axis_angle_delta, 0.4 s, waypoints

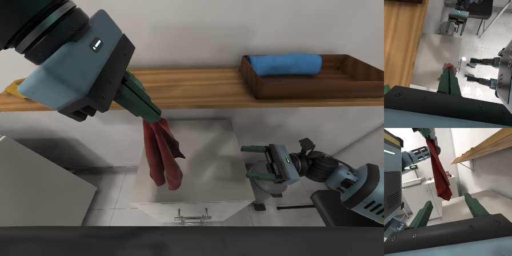R 373 -173 954, 7 100 1, 100 -7 0, 77. L 345 67 1177, 15 -43 -89, -99 0 -17, 2. Base. Head 0 49. Camera 186 0 1322, 66 0 -75, 0 -100 0

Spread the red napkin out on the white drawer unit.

right position: 0.0 0.0 0.0
left gripper: 0.2
base: 0.0 0.0 0.0
head: 0.0 -0.1
